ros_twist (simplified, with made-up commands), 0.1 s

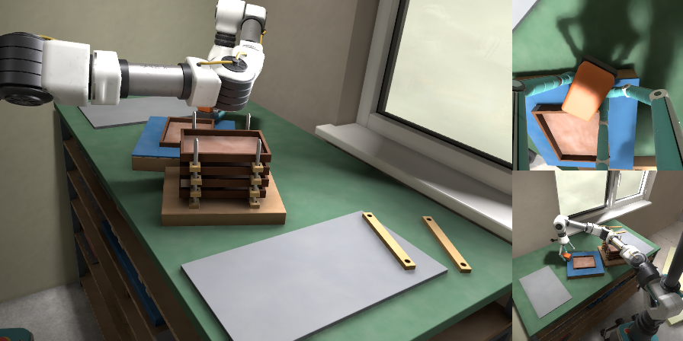R 488 -574 859, -11 12 -99, -66 -75 -2, 35, tips 0 -42 199, 4 14 194, -4 14 194. Base. Camera -738 -484 1290, 88 -17 -44, -15 -99 8

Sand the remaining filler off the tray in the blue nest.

twist: {linear: {x: -0.066, y: -0.002, z: -0.006}, angular: {x: 0.00, y: 0.00, z: 0.00}}
gripper: {position: 0.021}
thumb: {thumb_x: 0.000, thumb_y: 0.000, thumb_z: 0.000}
index: {index_x: 0.014, index_y: 0.001, index_z: 0.013}
middle: {middle_x: 0.012, middle_y: -0.009, middle_z: -0.005}
cmd_vel: {linear: {x: 0.000, y: 0.000}, angular: {z: 0.00}}
